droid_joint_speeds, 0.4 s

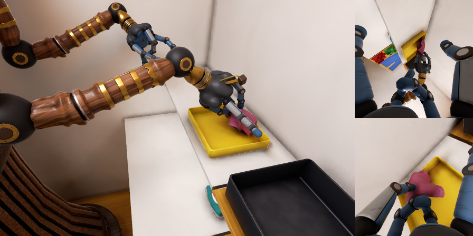R joints -10 8 2 96 -13 -54 -162, 809 -191 1238, 77 -7 -63, -62 10 -77, 0, tips 0 -7 177, 153 0 150, 0 13 180, 26 0 114. L joints -20 -3 32 115 57 -85 -160, 621 124 1325, 45 -75 -49, 89 45 13, 91, tips 0 101 179, 139 0 161, 0 -9 179, 26 0 113. Torso joints 818. Camera 395 -660 1615, 30 75 -59, 94 -35 3

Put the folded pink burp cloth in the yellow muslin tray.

[-0.02, -0.04, -0.02, 0.01, -0.01, -0.06, 0.03, 1.00, 0.000, 0.000, 0.000, 0.000, 0.000, 0.000, 0.000, 0.000, 0.000, 0.000, 0.000, 0.000, 0.00, 0.00, 0.00, 0.00, 0.00, 0.00, 0.00, 0.53, 0.000, 0.000, 0.000, 0.000, 0.000, 0.000, 0.000, 0.000, 0.000, 0.000, 0.000, 0.000, 0.000]
